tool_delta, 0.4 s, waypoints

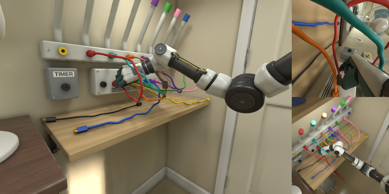R -114 84 641, -62 51 60, -67 5 -74, 8, tips 15 30 124, 16 63 125, 7 44 74, -10 40 66, -21 39 60. Base. Camera 979, 1 20 98, 100 -3 0

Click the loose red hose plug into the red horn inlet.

R500500500500500500492t500507500i500495500m500500499r500500500l500500500 B500500500
